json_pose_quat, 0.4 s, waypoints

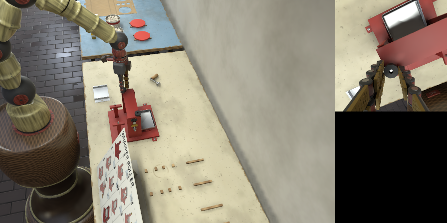R 470 95 200, 0 0 -100, -39 -92 0, 27. Base. Camera 383 -959 1176, 20 64 -74, 97 -26 4
{"arm": {"position": [0.470, 0.095, 0.200], "rotation": [0.001, -0.980, 0.197, 0.001], "gripper": 0.027}, "base": [0.000, 0.000, 0.000]}

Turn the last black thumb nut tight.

{"arm": {"rotation": [0.000, -0.793, 0.609, 0.004], "gripper": 0.018}}
